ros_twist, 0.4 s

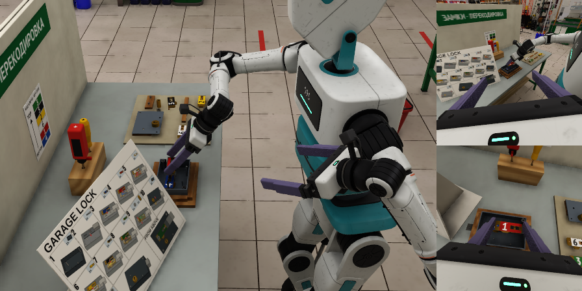R 523 -128 74, 60 -11 -80, -18 -98 1, 77. L 274 247 319, 53 -74 -41, -78 -62 13, 128. Base. Camera 573 1113 1043, -13 -80 -59, -99 16 0

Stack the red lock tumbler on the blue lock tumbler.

right_twist: {linear: {x: 0.027, y: 0.068, z: -0.015}, angular: {x: 0.00, y: 0.00, z: 0.00}}
right_gripper: {position: 0.067}
left_twist: {linear: {x: 0.000, y: 0.000, z: 0.000}, angular: {x: 0.00, y: 0.00, z: 0.00}}
left_gripper: {position: 0.128}
cmd_vel: {linear: {x: 0.000, y: 0.000}, angular: {z: 0.000}}
